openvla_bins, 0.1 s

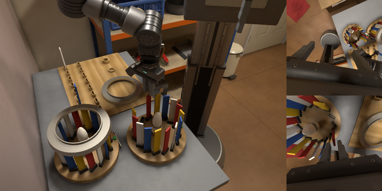R 22 -19 838, -1 73 68, -76 -44 47, 20. L 288 -157 483, 0 73 68, -99 -10 10, 110. Base. Camera 759, 0 -73 -68

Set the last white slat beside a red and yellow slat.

115 120 131 128 125 126 46 128 128 128 128 128 128 255 128 128 128
